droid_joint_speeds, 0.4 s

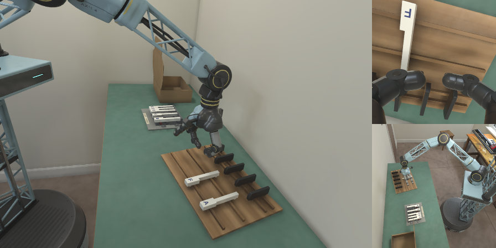R joints 19 63 44 78 -47 58 -103, 858 78 101, 0 0 -100, -73 68 0, 22, tips 0 -24 158, 30 125 157, 0 22 160, -30 122 159. Torso joints 579. Base. Camera 879 -593 555, -12 87 -47, 98 18 10

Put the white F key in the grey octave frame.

[0.04, 0.14, -0.07, -0.22, 0.03, 0.01, 0.19, 0.86, 0.000, 0.000, 0.000, 0.000, 0.000, 0.000, 0.000, 0.000, 0.000, 0.000, 0.000, 0.000, 0.001, 0.000, 0.000, 0.000]
